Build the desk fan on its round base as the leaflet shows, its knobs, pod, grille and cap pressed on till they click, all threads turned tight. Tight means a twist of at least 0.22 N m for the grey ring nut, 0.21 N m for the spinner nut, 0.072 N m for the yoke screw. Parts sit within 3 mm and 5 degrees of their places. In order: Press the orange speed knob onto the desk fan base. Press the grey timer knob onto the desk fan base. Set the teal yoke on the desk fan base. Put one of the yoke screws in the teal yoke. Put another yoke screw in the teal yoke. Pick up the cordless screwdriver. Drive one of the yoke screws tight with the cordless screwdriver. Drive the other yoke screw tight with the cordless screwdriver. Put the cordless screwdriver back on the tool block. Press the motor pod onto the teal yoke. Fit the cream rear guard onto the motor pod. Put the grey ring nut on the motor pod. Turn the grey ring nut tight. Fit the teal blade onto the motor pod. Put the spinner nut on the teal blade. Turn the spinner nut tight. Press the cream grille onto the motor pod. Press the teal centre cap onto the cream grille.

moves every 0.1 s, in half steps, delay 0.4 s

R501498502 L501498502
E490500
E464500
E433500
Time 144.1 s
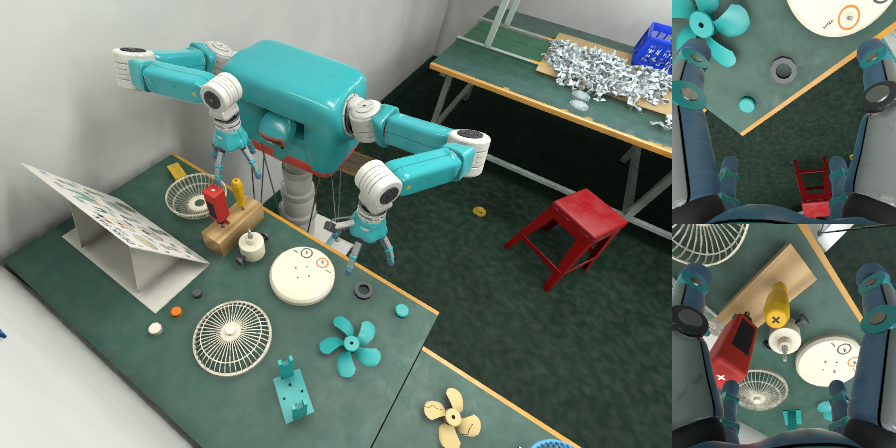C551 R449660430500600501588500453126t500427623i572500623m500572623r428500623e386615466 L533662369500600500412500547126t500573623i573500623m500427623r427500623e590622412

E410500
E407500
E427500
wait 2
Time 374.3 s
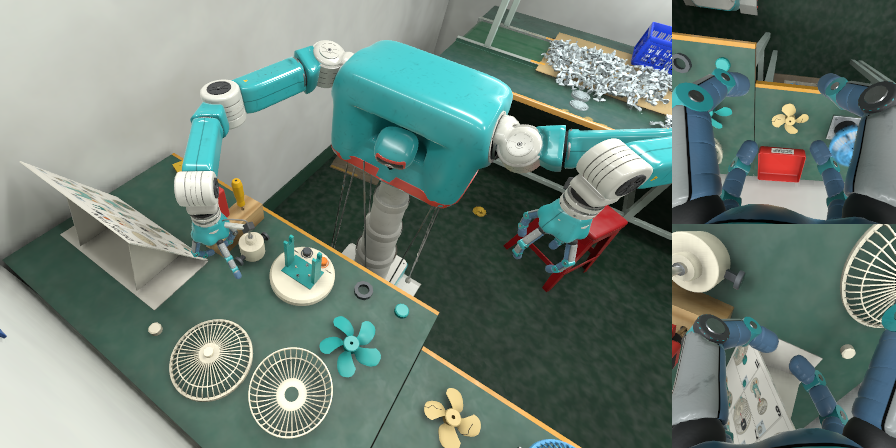C551 R447675370500600500424500435024t500481614i595500610m500518614r405500610e445621443 L614629350500600500595500531071t500542623i543500623m500457623r457500623e682582376

Rt500487497
hold
hold
R502486510500504500500t500510500i491500500m500492500r509500500
R502474521500510500500t500513500i487500500m500488500r513500500
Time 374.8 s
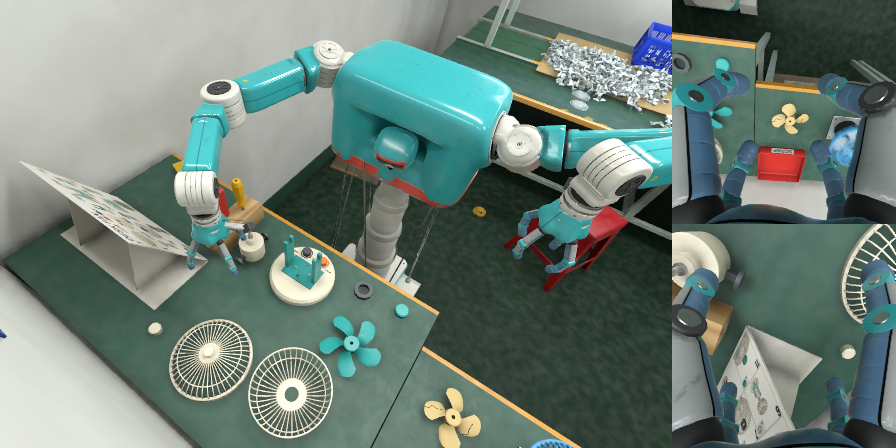C551 R447675370500600500424501435126t500429623i574500623m500571624r426500623e445621443 L614629350500600500595500531071t500542623i543500623m500457623r457500623e682582376

R501466528503520501500i488500500m500488500r512500500
R501464534507532501500t500508500i489500500m500489500r511500500
R500462537510538502500t500506500i488500500m500489500r512500500
R498464538508538503500t500505500i488500500m500489500r512500500
R497466540508538503500t500505500i488500500m500489500r511500500e486476519
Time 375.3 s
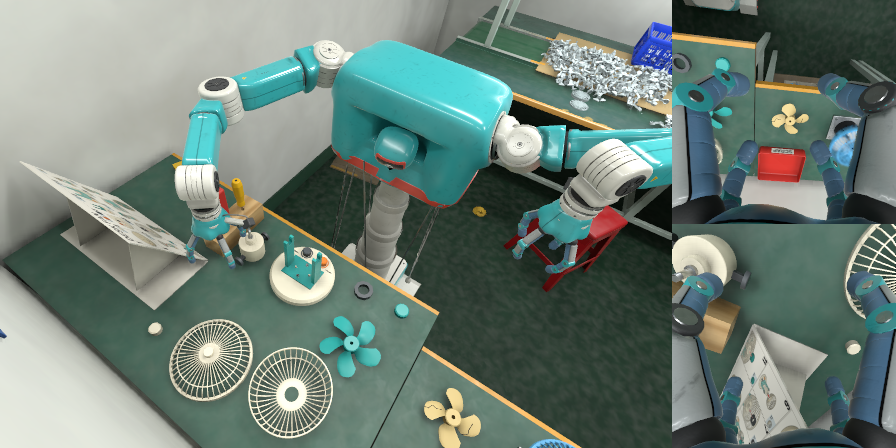C551 R448671374500600501419501441109t500439623i562500623m500562623r438500623e442620446 L614629350500600500595500531071t500542623i543500623m500457623r457500623e682582376

R494468542508538503500t500506500i495500500m500490500r505500500
R489470541507538506500t500507500i495500500m500495500r505500500
R485476543507538506500t500508500i496500500m500496500r504500500
R481480543506540504500t500500499i494500500m500495500r505500500
R479482543504540505500t500512499i477500496m500476495r523500496e485480532
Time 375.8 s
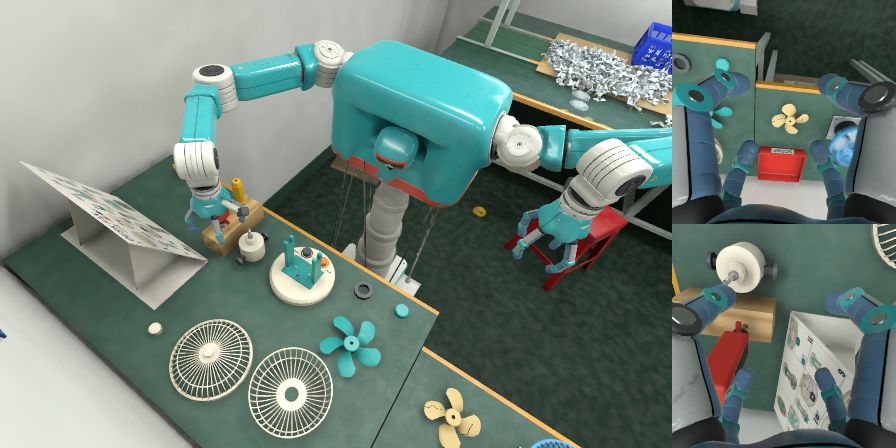C551 R447662384499600509404501474086t500448623i547500623m500547623r453500623e439614451 L614629350500600500595500531071t500542623i543500623m500457623r457500623e682582376

R482482544503538507500t500504500i499500500m500499500r501500500e485470537
R483482546501538508500t500514498i487500497m500488497r514500497e486472538
R483484546501538508500t500498500i510500501m500512501r490500501
R483486546501538508500i508500501m500509501
R485498543502538506500
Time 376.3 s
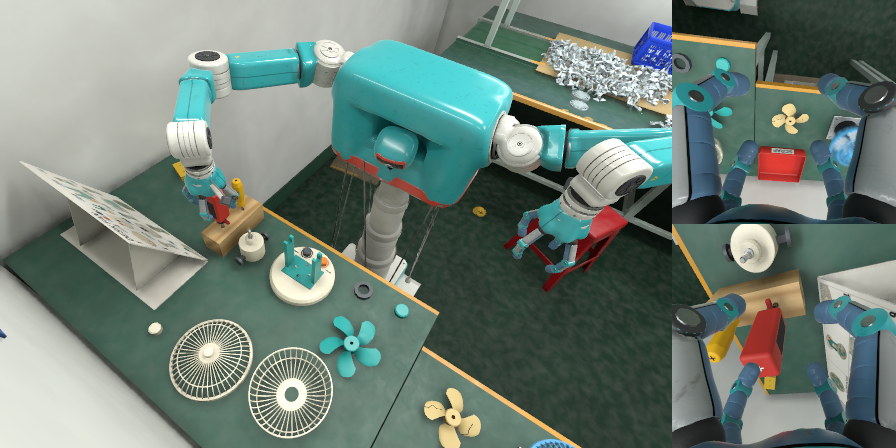C551 R442657396498599514401496510059t500459623i532500622m500531622r467500622e434609460 L614629350500600500595500531071t500542623i543500623m500457623r457500623e682582376

R490514539502536506500
R494524526502530506500
R495526515502520506500
R499516507502510504500
hold
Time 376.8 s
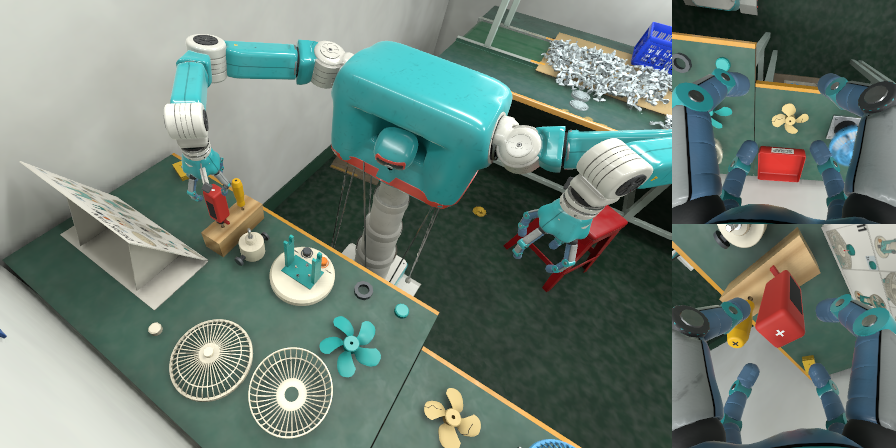C551 R437656407497598517411489544071t500457623i542500623m500542623r458500623e431607471 L614629350500600500595500531071t500542623i543500623m500457623r457500623e682583376

hold
R503512497500506500500
R506530493500510500500
R506544498
R502548506
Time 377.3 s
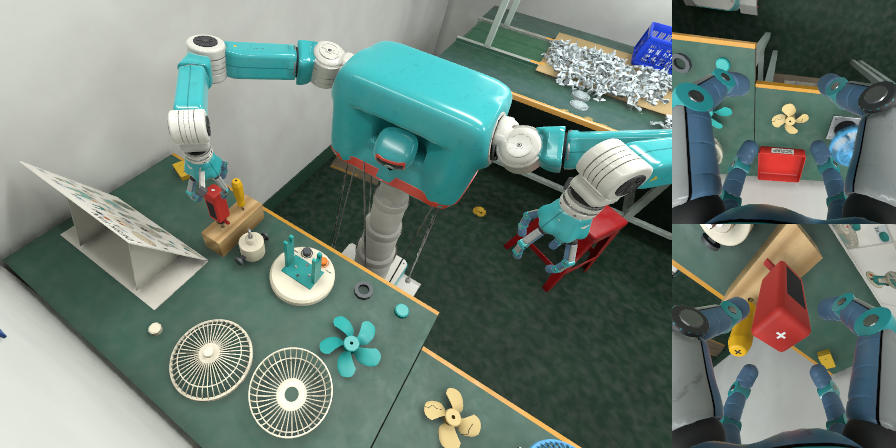C551 R437660409496598518416486552072t500457623i542500623m500543623r458500623e431608472 L614629350500600500595500531071t500542623i543500623m500457623r457500623e682583376

R500548511
R498544512
R499534509
R500524506
R500512504
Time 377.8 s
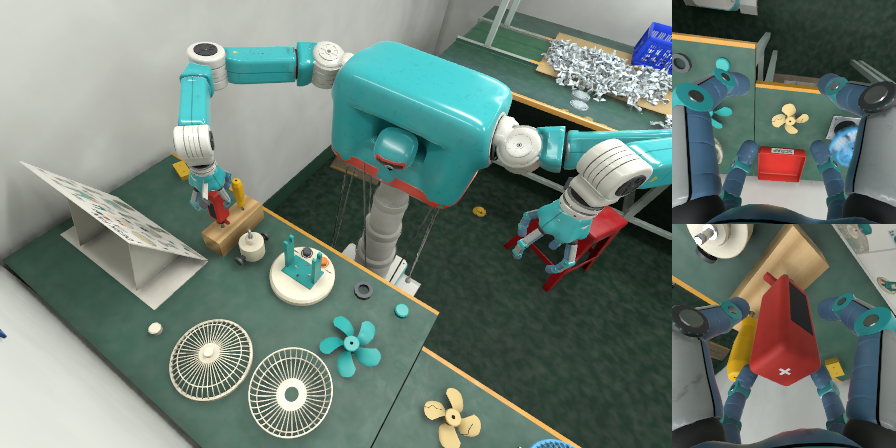C551 R437672409497598519418486556072t500457623i542500623m500543623r458500623e430614472 L614629350500600500595500531071t500542623i543500623m500457623r457500623e682583376

hold
hold
Rt500504500i496500500m500496500r504500500
Rt500512500i488500500m500488500r512500500
Rt500512500i488500500m500488500
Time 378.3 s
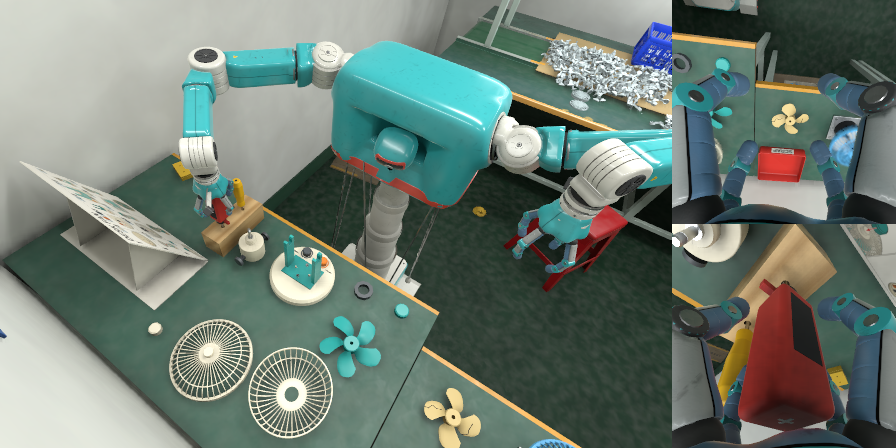C551 R437678411497598519418487556072t500457623i542500623m500543623r458500623e430617473 L614629350500600500595500531071t500542623i543500623m500457623r457500623e682583376

Rt500512500i488500500m500488500r512500500
Rt500512500i488500500m500487500r512500500
Rt500504499i493500498m500493498r506500498
Rt500515494i477500490m500477490r522500491
Rt500526485i463500476m500464476r535500478
Rt500532479i457500466m500457467r542500468
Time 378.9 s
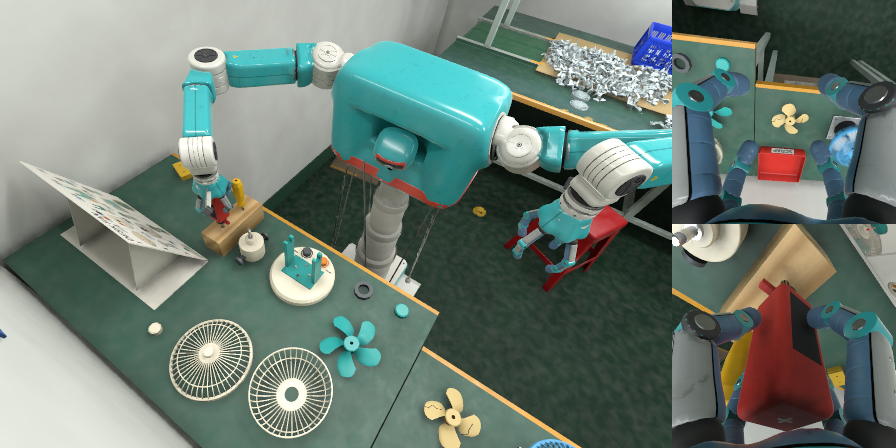C551 R437678411497598519418487556046t500471623i530500623m500530623r470500623e430617473 L614629350500600500595500531071t500542623i543500623m500457623r457500623e682583376

Ri458500468r541500469
Rm500459468
Rt500530481
hold
hold
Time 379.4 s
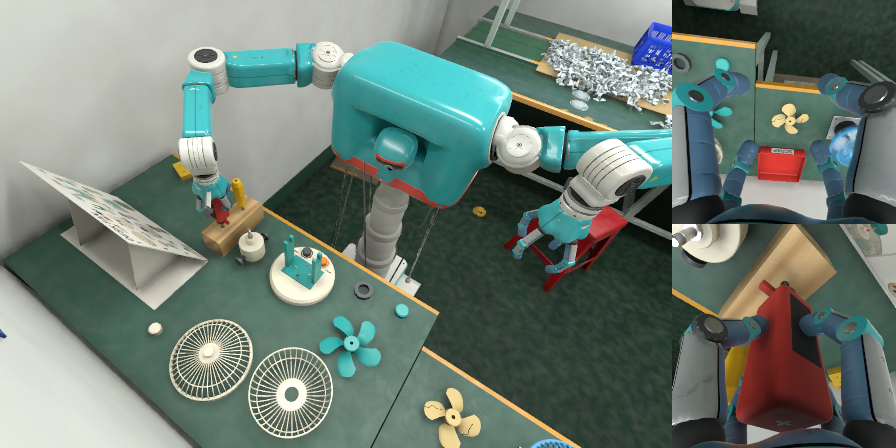C551 R437678411497598518418487556035t500476622i525500622m500525622r476500622e430617473 L614629350500600500595500531071t500542623i543500623m500457623r457500623e682583376

hold
hold
R501492502
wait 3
R503474501
R503450501
R501438502500500500500
R502438504
R501438502e502468499
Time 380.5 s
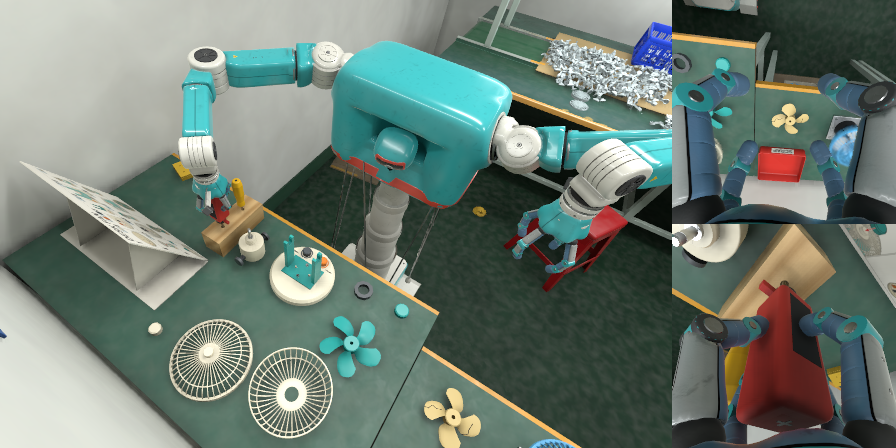C551 R437678411497598518418487556035t500476622i525500622m500525622r476500622e430616473 L614629350500600500595500531071t500542623i543500623m500457623r457500623e682583376

R502440499e503468497
R511436491500494500500
R525436477500488500500
R547458452498482501500e518474449
R565482427496478500500e526480428
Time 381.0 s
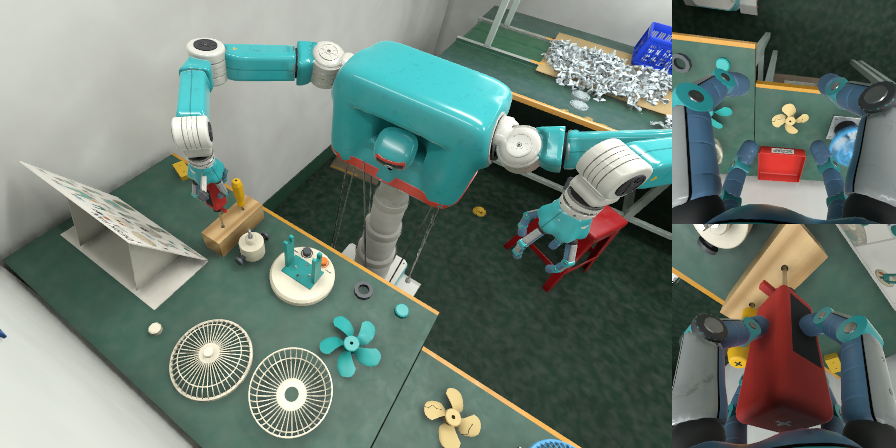C551 R437662411497598518418487556035t500476622i525500622m500525622r476500622e430608473 L614629350500600500595500531071t500542623i543500623m500457623r457500623e682582376

R571494412496476500500e535490414
R567496407496476502500e543498411
R566492409496476502500e550500412
R570486414496474502500e556498416
R584480430498474501500e558492426
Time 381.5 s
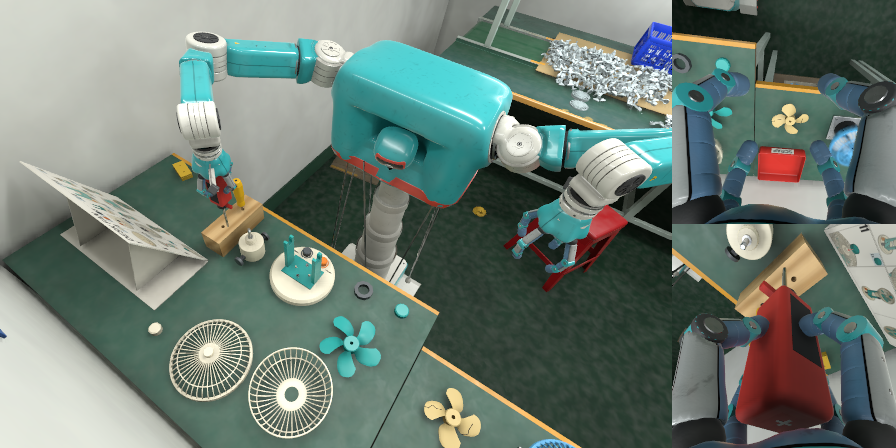C551 R448652398495599516411488544035t500476622i525500622m500525622r476500622e436603458 L614629350500600500595500531071t500542623i543500623m500457623r457500623e682582376

R600478454500476500500
R608488483503476501500
R609502502503476501500
R597530514502478499500
R579554517502478499500
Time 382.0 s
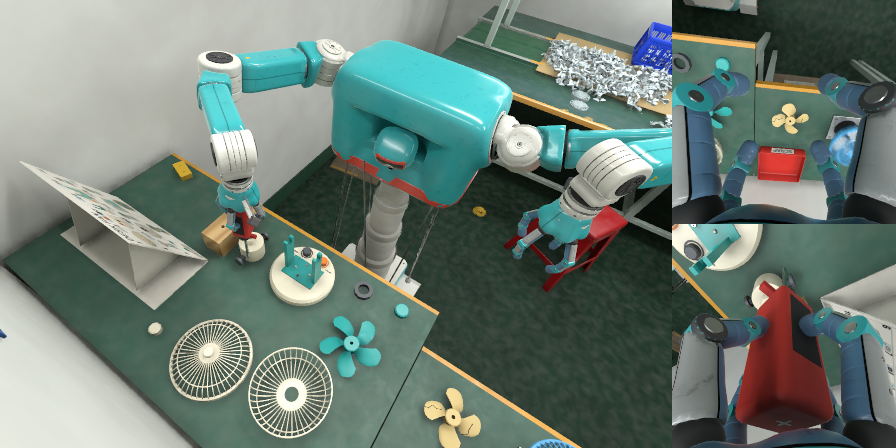C551 R468650376490599512403488522035t500476622i525500622m500525622r476500622e451602437 L614629350500600500595500531071t500542623i543500623m500457623r457500623e682582376

R548564512503482501500
R522558506502486499500
R508534503502492499500
hold
hold
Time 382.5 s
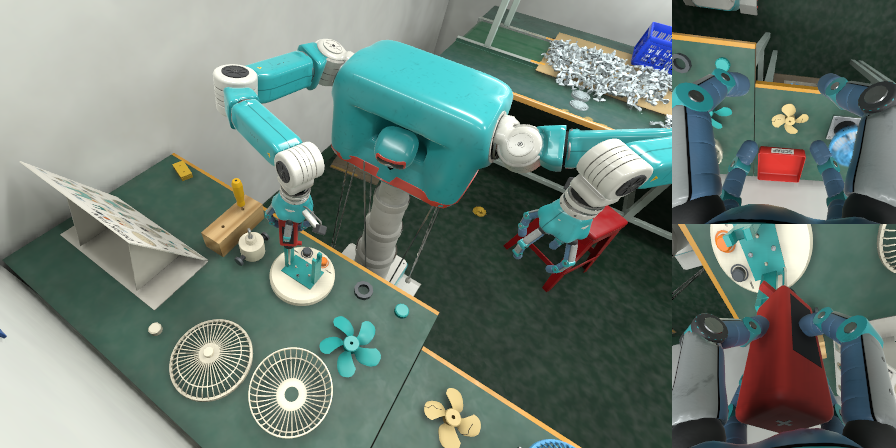C551 R493658377487598512401487500035t500476622i525500622m500525622r476500622e458608429 L614629350500600500595500531071t500542623i543500623m500457623r457500623e682582376

hold
R501502502499500498500
R500510500
R500514500499500498500e498504501
R501512502
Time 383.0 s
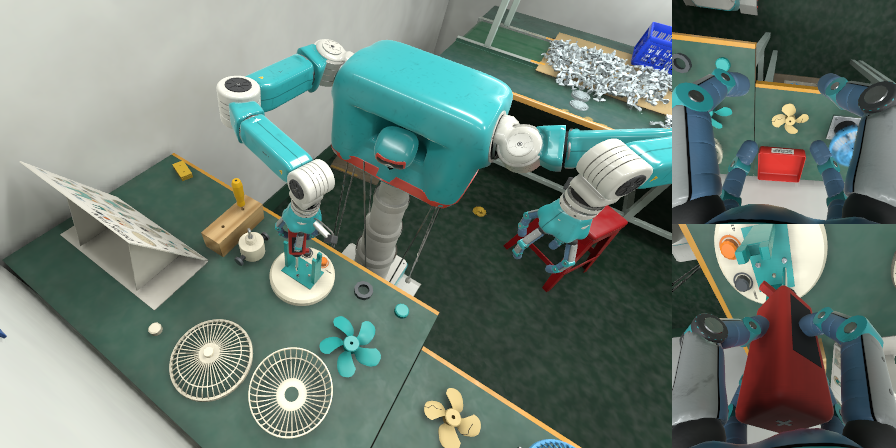C551 R495665377487598513401487495035t500476622i525500622m500525622r476500622e458610429 L614629350500600500595500531071t500542623i543500623m500457623r457500623e682582376

R501508502499500498500
R501506502
R501506502
R503504501
R503500501i458499468m501459469r540499469
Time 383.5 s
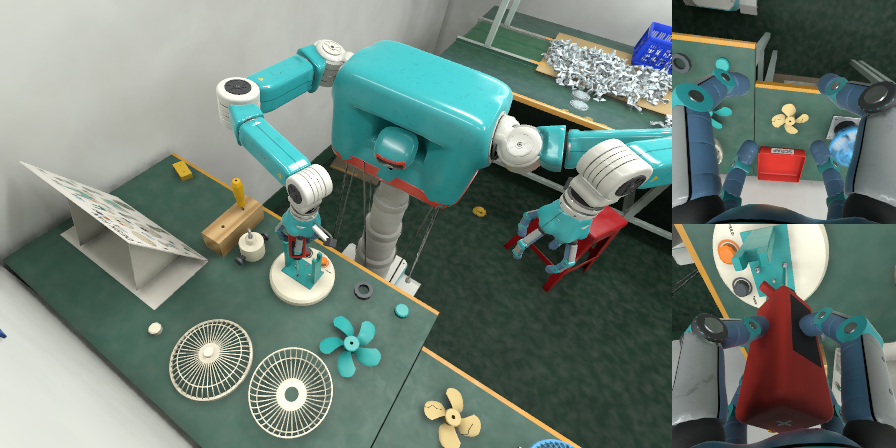C551 R495669377488599512401489495035t500476622i525500622m500525622r476500622e458612429 L614629350500600500595500531071t500542623i543500623m500457623r457500623e682582376

Ri458499469m501459470r540499470
hold
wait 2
R501502502
R501506502
R501508502i458499469m501459470r540499470
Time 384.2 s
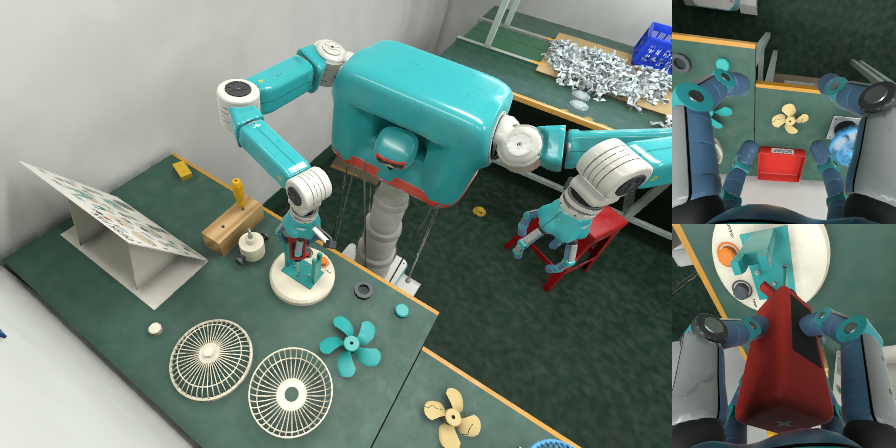C551 R495670377489599512401489496035t500476622i525500622m500525622r476500622e458613429 L614629350500600500595500531071t500542623i543500623m500457623r457500623e682582376

R500508500500500500500i458499469m501459470r540499470
Ri458499469m501459470r540499470
R499508503i458499469m501459470r540499470
R499510503i458499469m501459470r540499470
Ri458499469m501459470r540499470
Ri458499469m501459470r540499470
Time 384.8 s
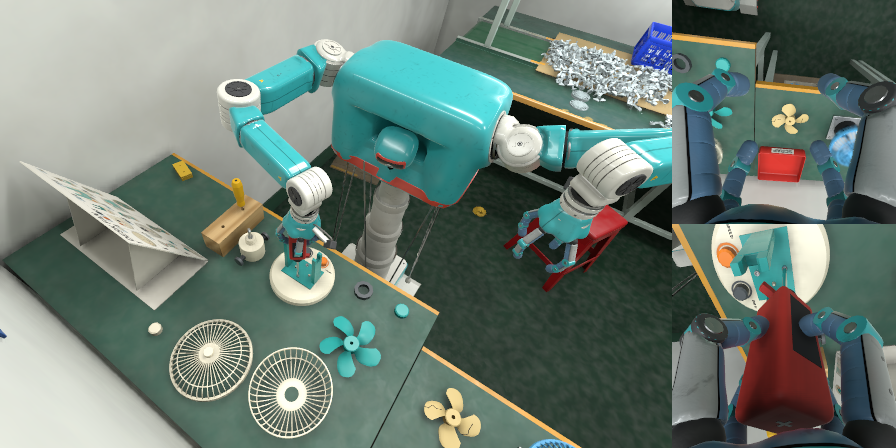C551 R495671377488599512401489496035t500476622i525500622m500525622r476500621e458613429 L615629350500600500595500531071t500542623i543500623m500457623r457500623e682582376

Ri458499469m501459470r540499470
Ri458499469m501459470r540499470
Ri458499469m501459470r540499470
Ri458499469m501459470r540499470
Ri458499469m501459470r540499470
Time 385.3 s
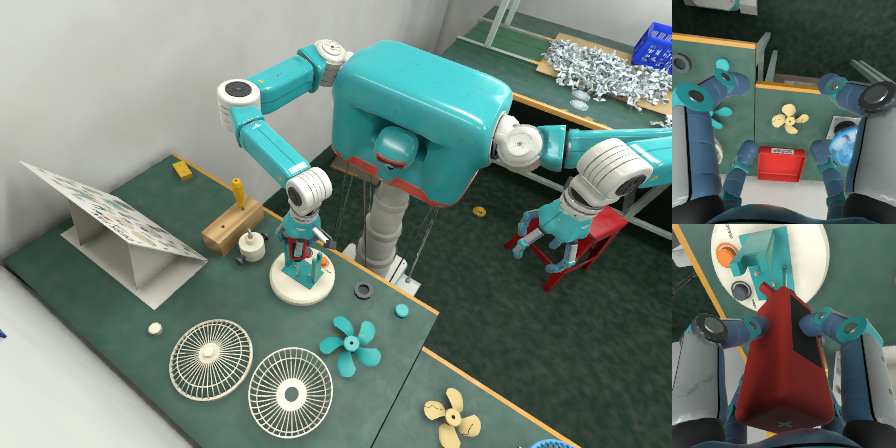C551 R495671377488599512401489496035t500476622i525500622m500525622r476500621e458613429 L615629350500600500595500531071t500542623i543500623m500457623r457500623e682582376

Ri458499469m501459470r540499470
Ri458499468m501459469r540499470
R501508502i458499468m501459469r540498470
Ri458498469m501459470r540498470
Rt500530480i458498469m501459470r540498470
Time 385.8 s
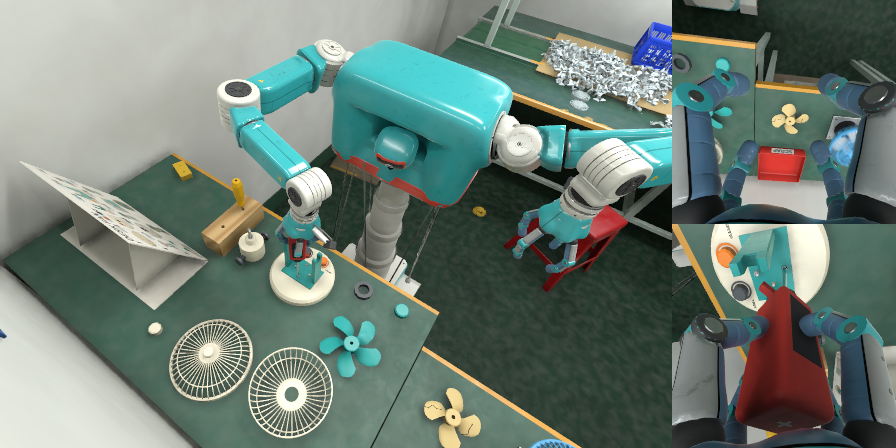C551 R495671377488599512401489495035t500476622i525500622m500525622r476500621e458613429 L614629350500600500595500531071t500542623i543500623m500457623r457500623e682582376

R499508503i458498469m501459470r540498470
Ri458498468m501459469r540498470
Ri458498469m501459470r540498470
Ri458498469m501459470r540498470
R501508502i458498469m501459470r540498470
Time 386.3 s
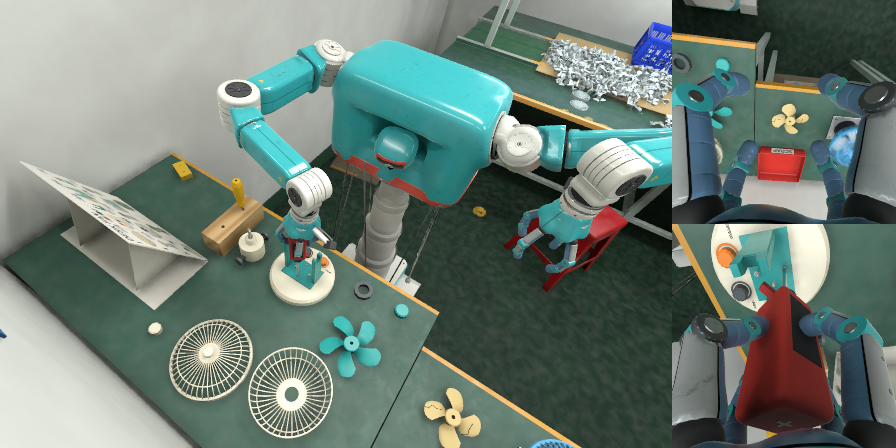C551 R495671377488599512401489495035t500476621i525500622m500525622r476500621e458613429 L614629350500600500595500531071t500542623i543500623m500457623r457500623e682582376

Ri458498469m501459470r540498470
Rt500530481i458498469m501459470r540498470
R499508503i458498469m501459470r540498470
Ri458498469m501459470r540498470
Ri458498469m502459470r540498470
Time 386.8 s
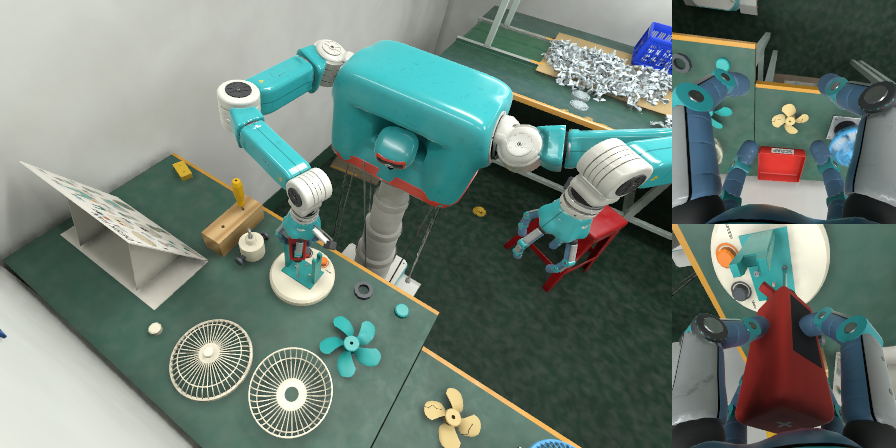C551 R495671377488599512401489495035t500476621i525500622m500525622r476500621e458613429 L614629350500600500595500531071t500542623i543500623m500457623r457500623e682582376

Ri458498469m502459470r540498470
Ri458498469m502459470r540498470
R499508503i458498469m502459470r540498470
Ri458498469m502459470r540498470
R501508502i458498468m502459469r540498470
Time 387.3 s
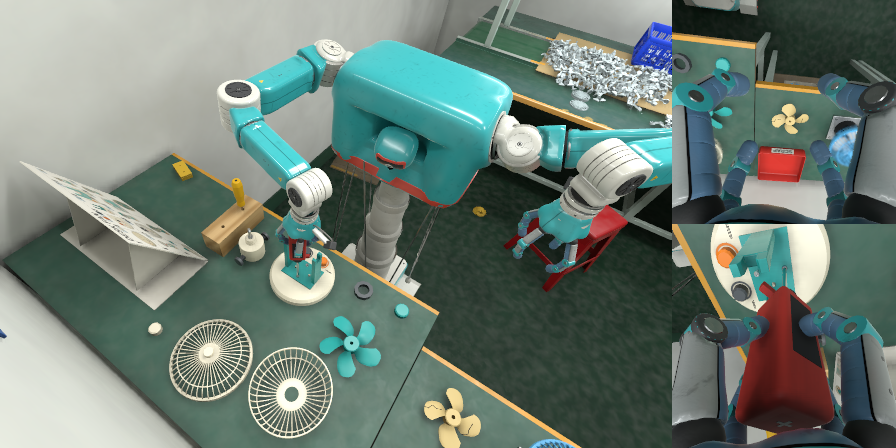C551 R495671377488599512401489495035t500476621i525500622m500525622r476500621e458613429 L614629350500600500595500531071t500542623i543500623m500457623r457500623e682582376

Ri458498468m502459469r540498470
Ri458498468m502459470r540498470
R498508501i458498468m502459470r540498470
Ri458498468m502459470r540498470
R499508503i458498468m502459470r540498470
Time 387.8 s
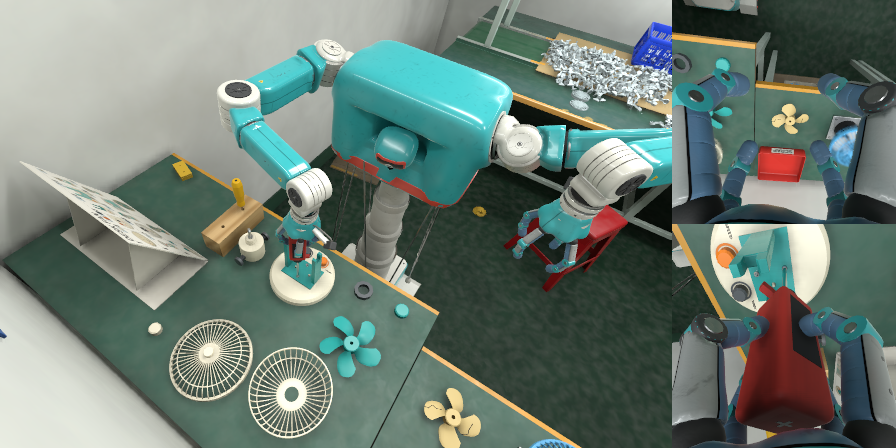C551 R495672377488599512401489495035t500476621i525500622m500525622r476500621e458614429 L614629350500600500595500531071t500542623i543500623m500457623r457500623e682582376

Ri458498468m502459470r540498470
Ri458498468m502459470r540498470
R501508502i458498468m502459470r540498470
Rt500530480i458498468m502459470r540498470
Ri458498468m502459470r540498470
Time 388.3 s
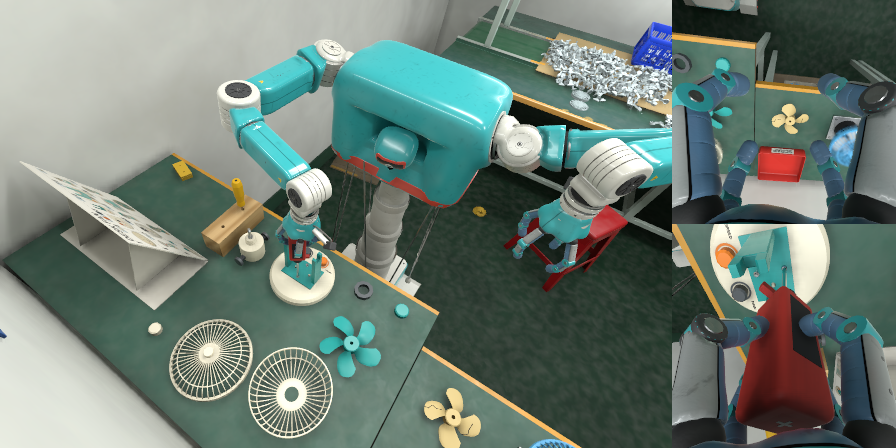C551 R495672377488599512401489495035t500476621i525500622m500525622r476500621e458614429 L614629350500600500595500531071t500542623i543500623m500457623r457500623e682582376

Ri458498468m502459470r540498470
Ri458498468m502459470r540498470
Ri458498468m502459470r540498470
Ri458498468m502459470r540498470
Ri458498468m502459470r540498470
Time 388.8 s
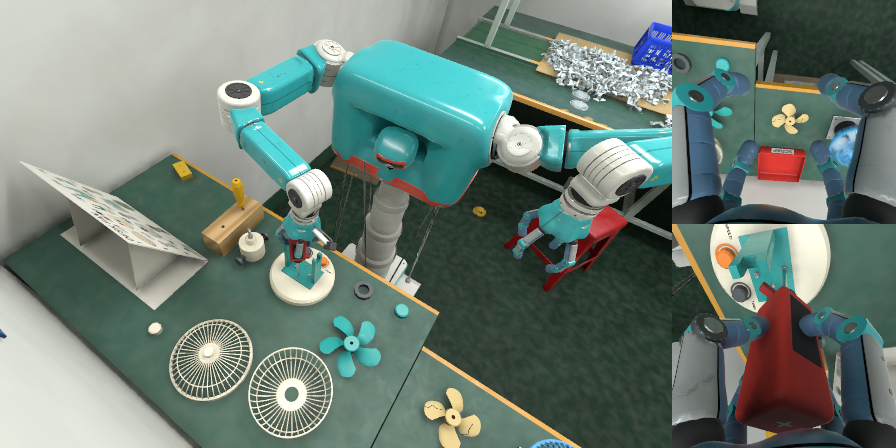C551 R495672377488599512401489495035t500476621i525500622m500525622r476500621e458614429 L614629350500600500595500531071t500542623i543500623m500457623r457500623e682582376

Ri458498468m502459470r540498470
Ri458498468m502459470r540498470
Ri458498468m502459470r540498470
Ri458498468m502459470r540498470
R499504503i458498468m502459470r540498470
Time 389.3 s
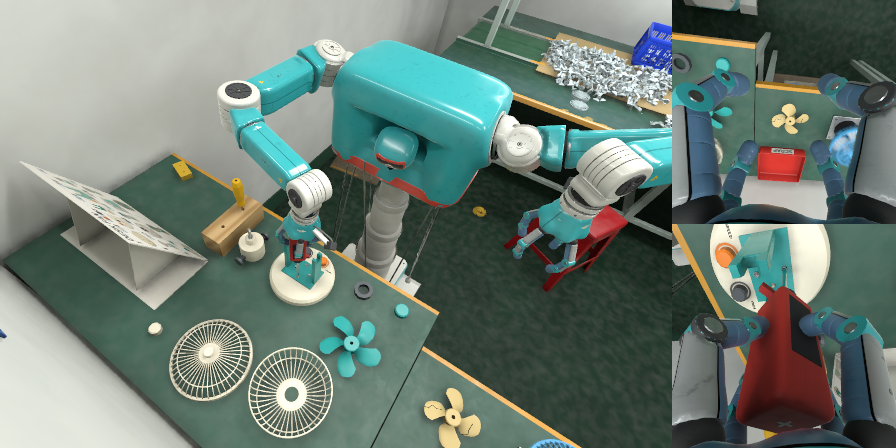C551 R495672377488599511401489494035t500476621i525500622m500525622r476500621e458614429 L614629350500600500595500531071t500542623i543500623m500457623r457500623e682582376

R499492503i458498468m502459470r540498470
R499478503500504500500i458498468m502459470r540498470
R502456504498502501500i458498468m502459470r540498470
R510440509498496501500i458498468m502459470r540498470
R525456533501484502500i458498468m502459470r540498470
R530480546501478502500i458498468m502459470r540498470
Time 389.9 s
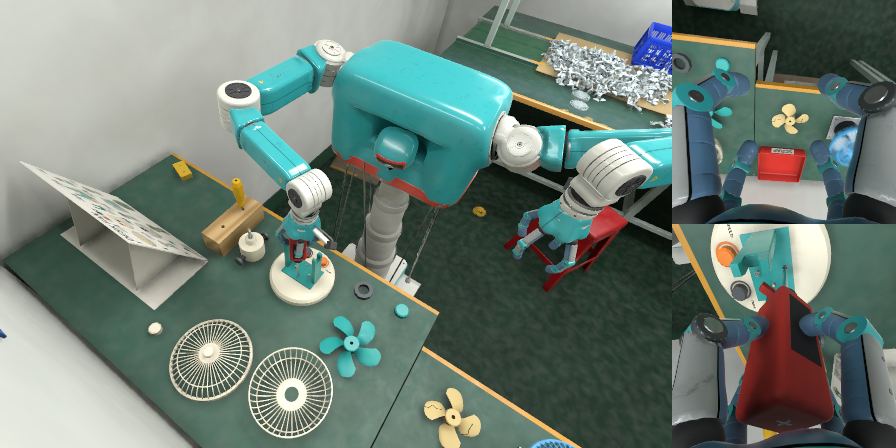C551 R495672377488599512401489493035t500476621i525500622m500525622r476500621e457613429 L614629350500600500595500531071t500542623i543500623m500457623r457500623e682582376

R526504541500480500500i458498468m502459470r540498470
R518518527499486498500i458498468m502459470r540498470
R508512514i458498468m502459470r540498470
R502500506502498499500i458498467m502459470r540498470
R501496502i458498467m502459470r540498470
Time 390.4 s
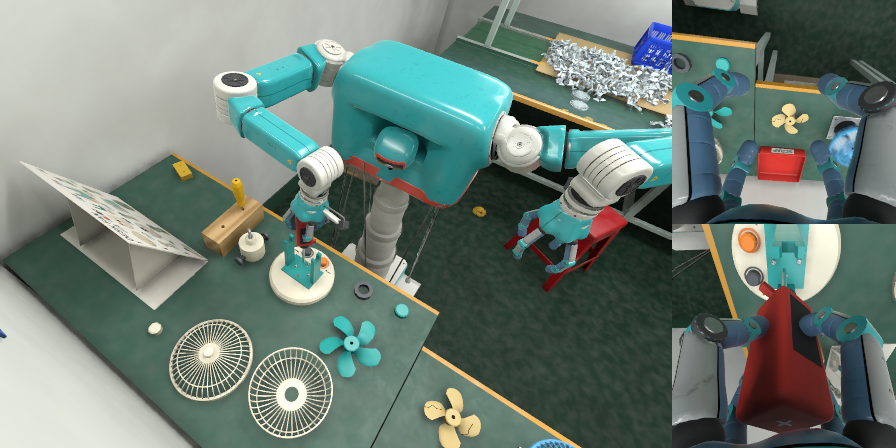C551 R500664385486599510403488480035t500476621i525500622m500525622r476500621e456609431 L614629350500600500595500531071t500542623i543500623m500457623r457500623e682582376

Ri458498467m502459470r540498470
Ri458498467m502459470r540498470
Ri458498467m502459470r540498470
R500498500i458498467m502459470r540498470
Ri458498467m502459470r540498470
R503498501i458498467m502459470r540498470
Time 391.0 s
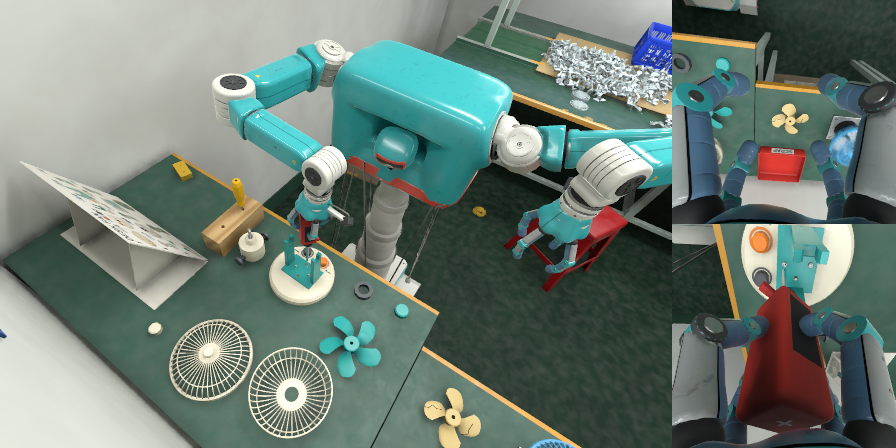C551 R501666386487599510403489477035t500476621i525500622m500525622r476500621e455611431 L614629350500600500595500531071t500542623i543500623m500457623r457500623e682582376

Ri458498467m502459470r540498470
R501496502i458498467m502459470r540498470
Ri458498467m502459470r540498470
R501500502i458498468m502459471r540498471
R502506504498500501500i458498468m502459471r540498471
R500508504i458498468m502459471r540498471
R499508503i458498467m502459470r540498470
R499508503i458498467m502459470r540498470
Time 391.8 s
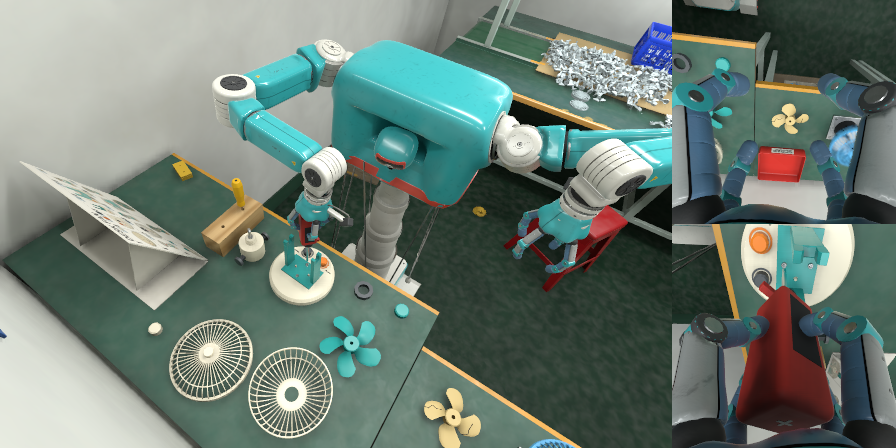C551 R501667386487599510403489477035t500476621i525500622m500525622r476500621e455611431 L614629350500600500595500531071t500542623i543500623m500457623r457500623e682582376

R501506502i458498468m502459471r540498471
R501504502i458498468m502459471r540498471
R501504502i458498467m502459470r540498471
Ri458498467m502459470r540498471
R501502502i458498467m502459470r540498470
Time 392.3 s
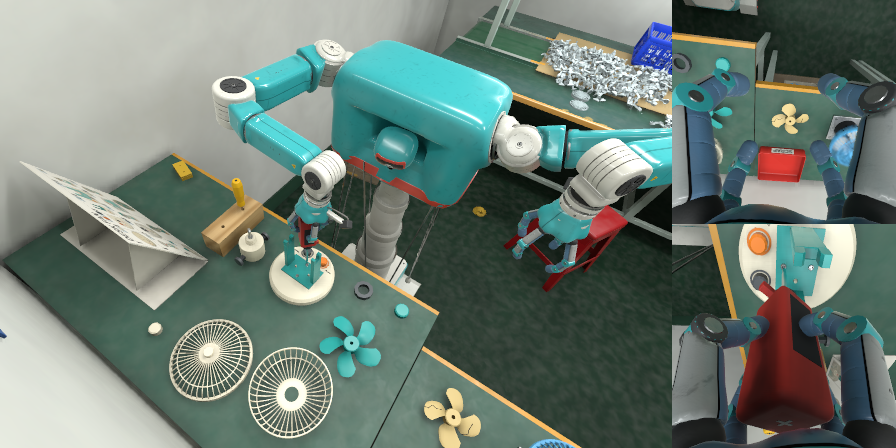C551 R501670387486599509403489477035t500476621i525500622m500525622r476500621e455613432 L614629350500600500595500531071t500542623i543500623m500457623r457500623e682582376

Ri458498467m502459470r540498471
Ri458498467m502459470r540498470
Ri458498467m502459470r540498471
Ri458498467m502459470r540498471
Ri458498467m502459470r540498471
R501504502i458498467m502459470r540498471
R501508502i458498467m502459470r540498471e500500500
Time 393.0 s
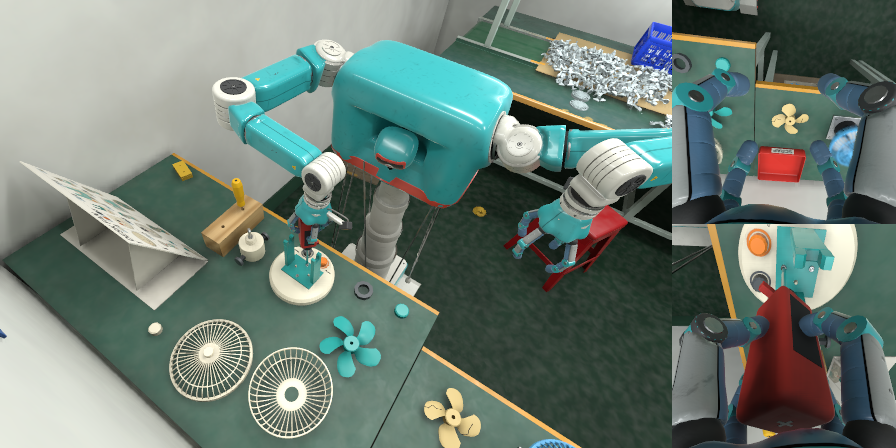C551 R501671387486599509403489477035t500476621i525500622m500525622r476500621e455613432 L614629350500600500595500531071t500542623i543500623m500457623r457500623e682582376

Ri458498467m502459470r540498471e500500500
R499508503i458498468m502459471r540498471
Ri458498467m502459470r540498471
Ri458498467m502459470r539498471
Ri458498467m502459470r539498471
Ri458498467m502459470r539498471
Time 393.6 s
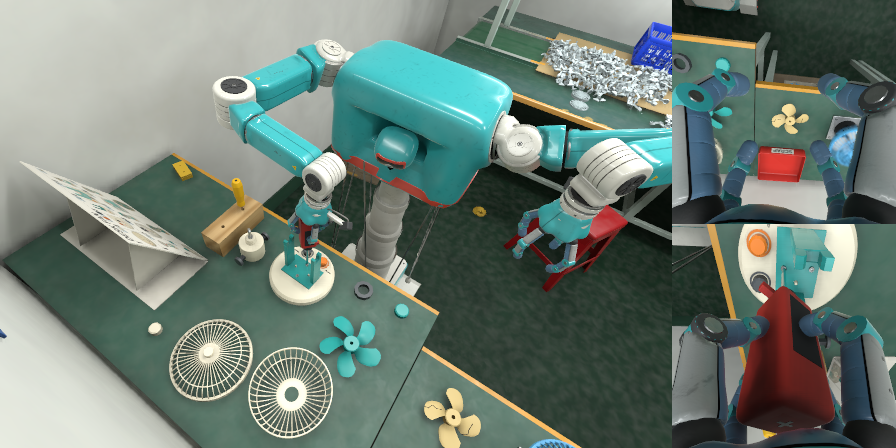C551 R501671387486599509403488477035t500476621i525500622m500525622r476500621e455613432 L615629350500600500595500531071t500542623i543500623m500457623r457500623e682582376

Ri458498467m502459470r539498471
R501508502i458498467m502459470r539498471
Ri458498467m502459470r539498471
Ri458498467m502459470r539498471
R499508503i458498467m502459470r539498471
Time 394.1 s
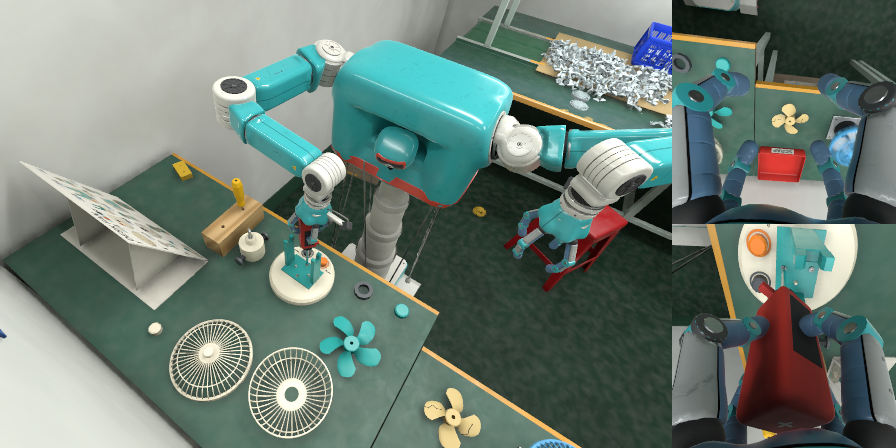C551 R501671387486599509403489477035t500476621i525500622m500525622r476500621e455613432 L614629350500600500595500531071t500542623i543500623m500457623r457500623e682582376

Ri458498467m502459470r539498471
Ri458498467m502459470r539498471
Ri458498467m502459470r539498471
Ri458498467m502459470r539498471
R498508501i458498467m503459470r539498471
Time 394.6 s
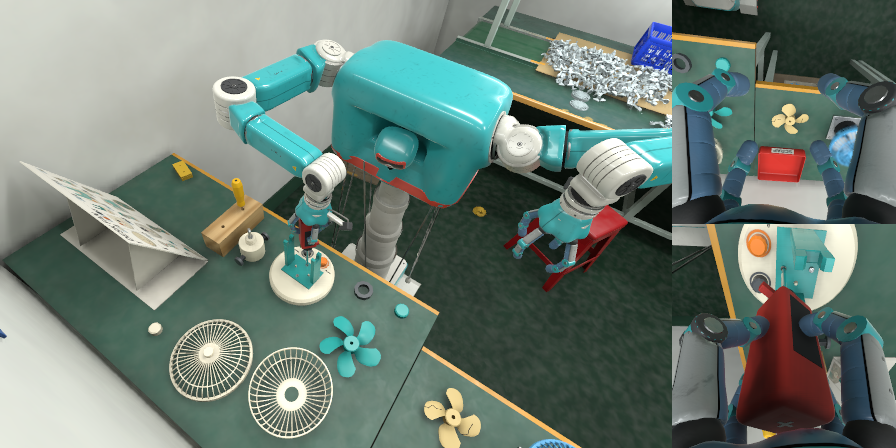C551 R501671387486599509403488477035t500476621i525500622m500525622r476500621e455613432 L614629350500600500595500531071t500542623i543500623m500457623r457500623e682582376

Ri458498467m503459470r539498471
R501508502i458498467m503459471r539498472
Ri458498467m503459471r539498472
Ri458498467m503459471r539498472
R499508503i458498467m503459471r539498472
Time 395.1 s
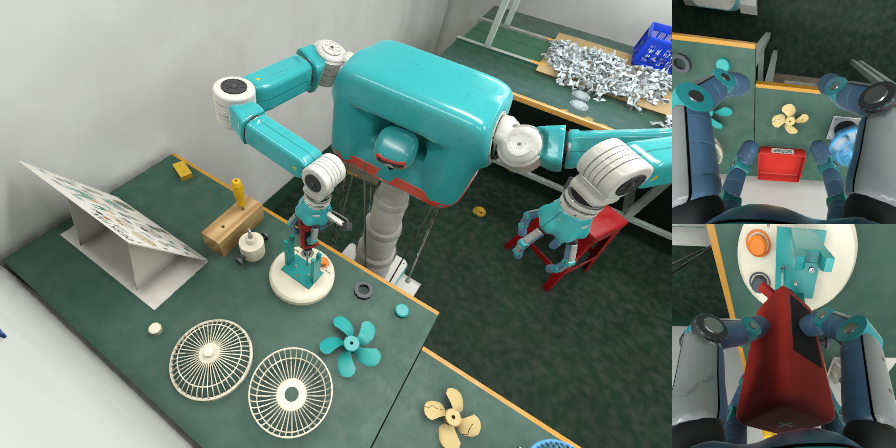C551 R501671387486599509403489477035t500476621i525500622m500525622r476500621e455613432 L615629350500600500595500531071t500542623i543500623m500457623r457500623e682582376

Ri458498467m503459471r539498472
Ri458498467m503459471r539498472
Ri458498467m503459471r539498472
Ri458498467m503459471r539498472
Ri458498467m503459471r539498472
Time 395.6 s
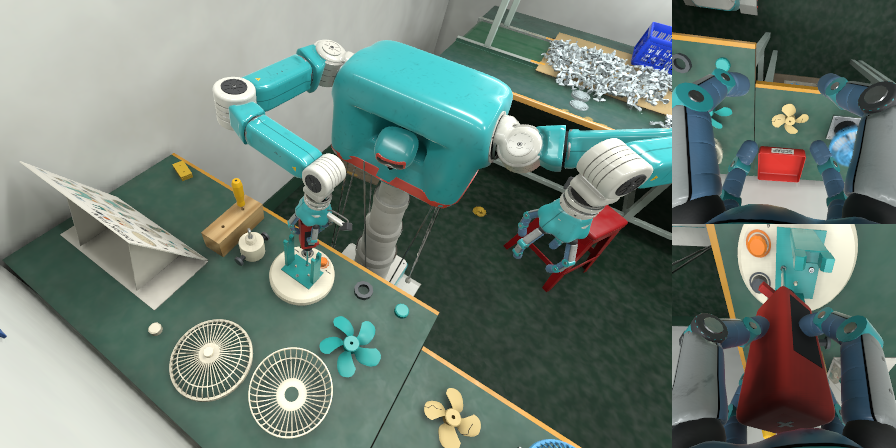C551 R501671387486599509403489477035t500476621i525500622m500525622r476500621e455613432 L614629350500600500595500531071t500542623i543500623m500457623r457500623e682582376

R501508502i458498467m503459471r539498472
Ri458498467m503459471r539498472
Ri458498467m503459471r539498472
R499508503i458498467m503459471r539498472
Ri458498467m503459471r539498472
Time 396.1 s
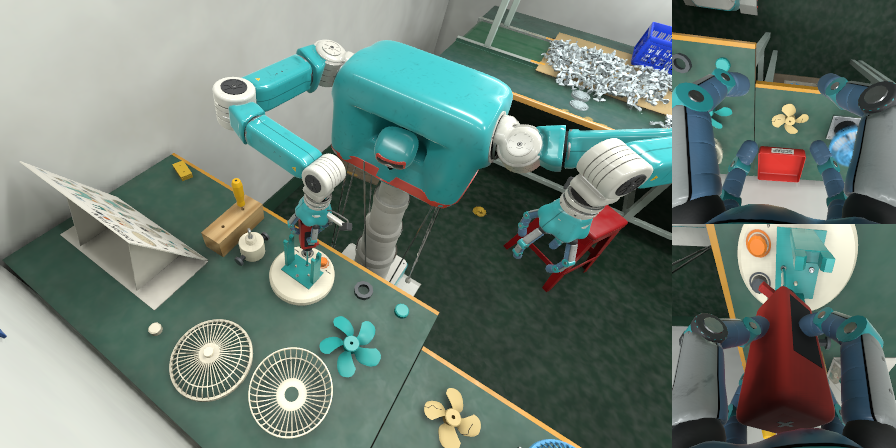C551 R501672387486599509403489477035t500476621i525500622m500525622r476500621e455613432 L614629350500600500595500531071t500542623i543500623m500457623r457500623e682582376

Ri458498467m503459471r539498472
Ri458498467m503459471r539498472
Ri458498467m503459471r539498472
Ri458498467m503459471r539498472
Ri458498467m503459471r539498472
